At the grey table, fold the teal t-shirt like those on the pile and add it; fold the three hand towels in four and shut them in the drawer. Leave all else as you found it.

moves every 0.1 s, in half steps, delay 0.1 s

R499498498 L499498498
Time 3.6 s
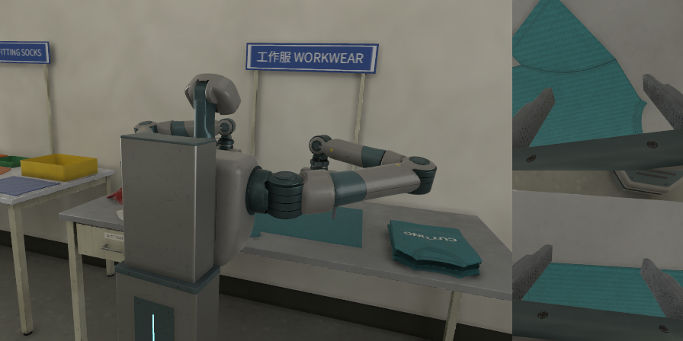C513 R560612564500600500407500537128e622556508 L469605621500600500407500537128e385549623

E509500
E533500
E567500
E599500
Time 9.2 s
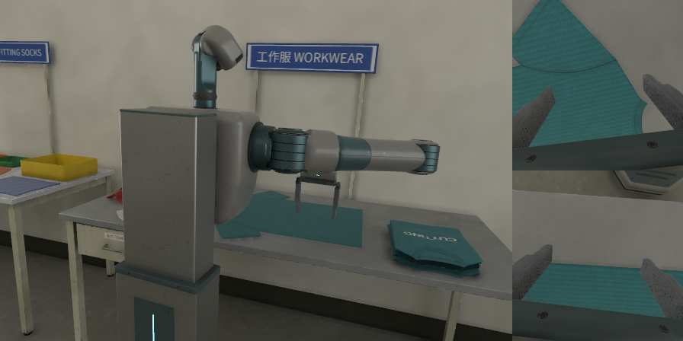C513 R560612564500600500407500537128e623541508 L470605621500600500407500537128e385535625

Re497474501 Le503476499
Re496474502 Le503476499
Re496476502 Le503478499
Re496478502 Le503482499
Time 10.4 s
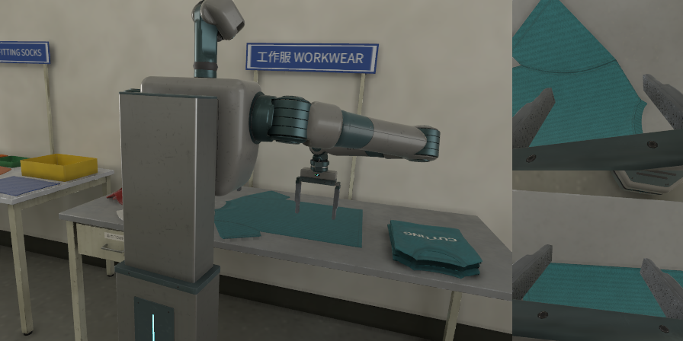C513 R560612564500600500407500537128e622532508 L469605621500600500407500537128e385527624

hold
E505502
E526510
E557520
L498498499 E585529
E597533
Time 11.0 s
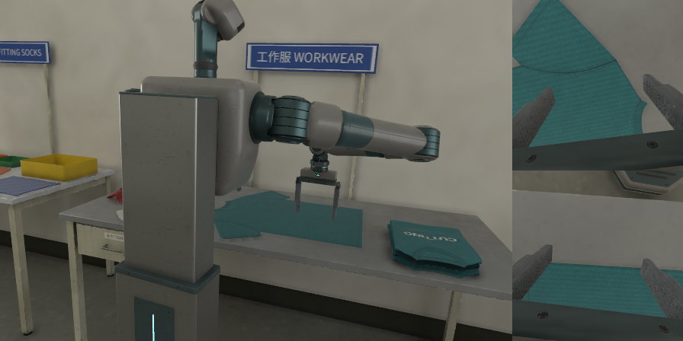C513 R560612564500600500407500537128e622532508 L469605621500600500407500537128e385527624

E587530
E558520
hold
hold
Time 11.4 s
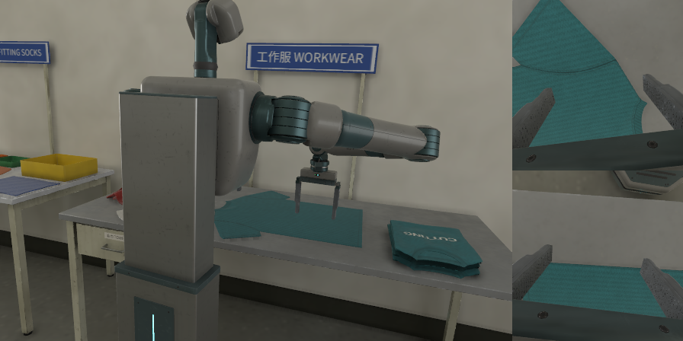C513 R560612564500600500407500537128e622532508 L469605621500600500407500537128e385527624

hold
hold
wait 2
R504498500500504500500 L499498494500504500500
R512498501500510500494 L501498488500510500494
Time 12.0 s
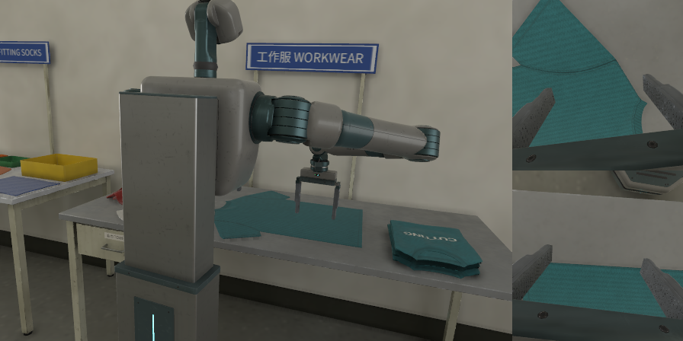C513 R560612564500600500407500538128e622532507 L469605621500600500407500538128e385527624

R519498501500516500500 L501498481500516500500
R523498501500520500495 L504498478500520500495
R526500502500522500500 L504500473500522500500
R530500505500524500494 L504502473500524500494
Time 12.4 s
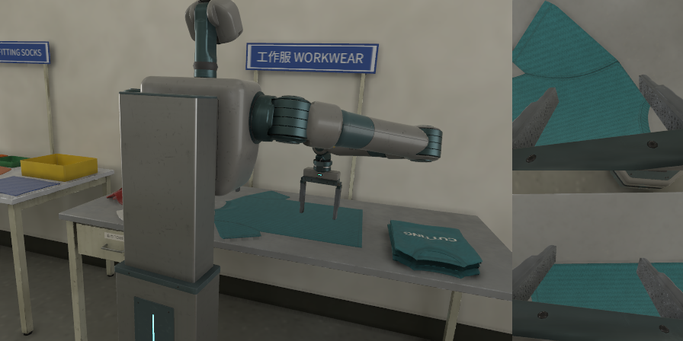C513 R564612565500600500412500547117e623532505 L470605617500600500412500547117e386528624

R534502504500528500500 L504504469500528500500
R537502505502532499494 L503504467500532500494
R540504506502534499500 L504506464500534500500
R542506507501536497492 L505508463500536500492
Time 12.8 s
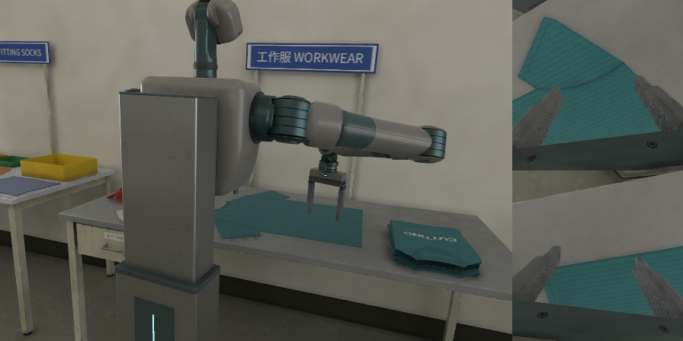C513 R570613566500600500422500562105e624532501 L471606612500600500422500562105e388528625

R542508507499538498500 L504512461500538500500
R542510507500540500493 L504514461499540498493
R542510507500540500500 L503516460499540498500e514508501
R542512507500542500492 L503518460500542500492e520504503
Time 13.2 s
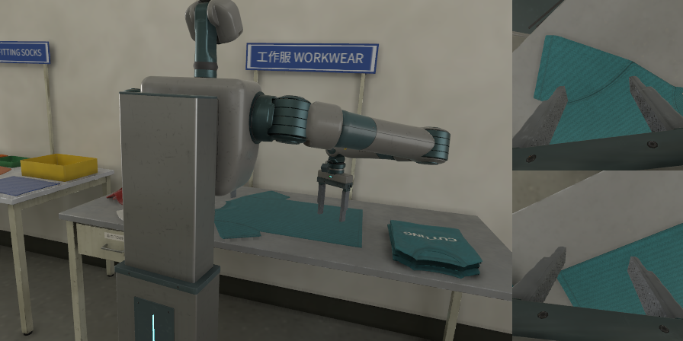C513 R578615567500600500438500579090e625533498 L472609606500600500438500579090e390530625

R542514507502542499500 L503522460500542500500
R542518507502544499492 L504524461500544500492
R542520507502544499500 L504526461500544500500
R540520508500544500492 L504528461500544500492
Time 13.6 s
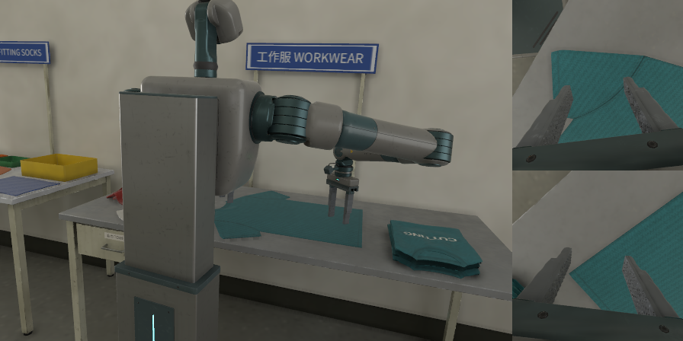C513 R585618569500600500460500592074e625534495 L473613599500600500460500592074e394532625

R540522508500544500500 L503530462500544500500
R539522509499544498493 L503532462500544500493
R536524508499544498500 L501534463499544498500
R533526507501542497492e499504503 L502534465499544498492
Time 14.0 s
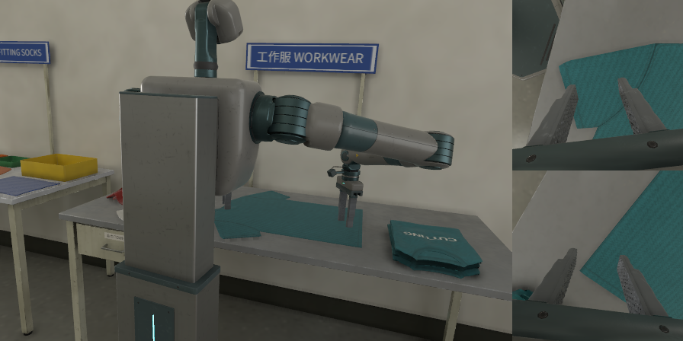C513 R592622570500600500483500598059e625535494 L474618594500600500482500598059e397534625

R532528505502542499500e498508501 L500536466500542500500
R531526506502542499494e497510504 L501536468500542500494
R528526506500540500500 L502536470500540500500
R527526508500538500495 L501534472500538500495
